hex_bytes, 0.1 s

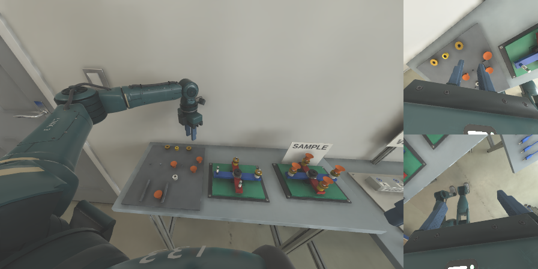R 380 247 70, 0 100 0, 91 0 -42, 110. L -49 370 479, 0 100 0, 64 0 -77, 30. Base. Camera 505, 0 61 80, 100 0 0

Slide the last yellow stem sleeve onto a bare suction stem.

8008008008008008000007CF71985E7F87F75B1B91800800800
